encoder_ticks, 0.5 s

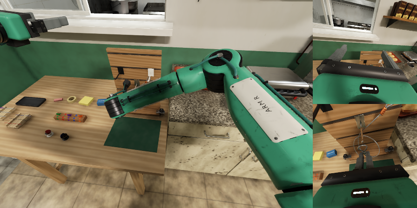R joints 97 -4 -115 89 43 -82 -64, 661 111 207, 81 -13 -57, -16 -99 -1, 8. L joints 72 71 -38 128 54 -52 -137, 583 297 592, 94 -33 -7, -33 -94 -3, 110. Torso joints 679. Camera 138 0 675, 72 -3 -69, -4 -100 0
3156,1998,741,3057,2542,1112,1317,8,2872,2858,1621,3508,2662,1454,490,110,679

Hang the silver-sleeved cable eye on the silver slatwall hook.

3140,2003,732,3002,2532,1160,1281,0,2871,2859,1621,3508,2663,1454,490,110,679
